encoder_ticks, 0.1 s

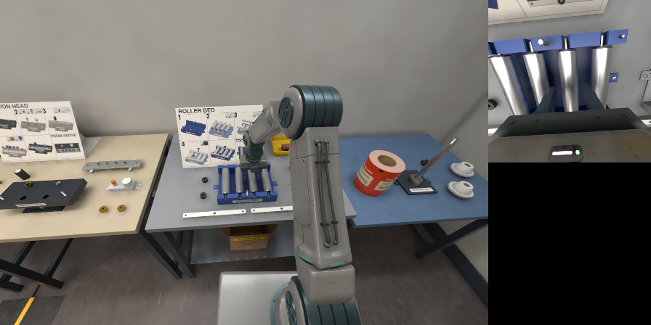R joints -3 39 11 102 -12 39 17, 567 108 63, 1 0 -100, 8 -100 0, 52. Torso joints 533. Base. Camera 5 150 726, 70 0 -71, -1 -100 0
2009,2496,2178,3212,1917,2492,2241,52,533,0,0,2048

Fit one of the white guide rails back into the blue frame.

2026,2444,2224,3226,1902,2537,2194,52,532,0,0,2048
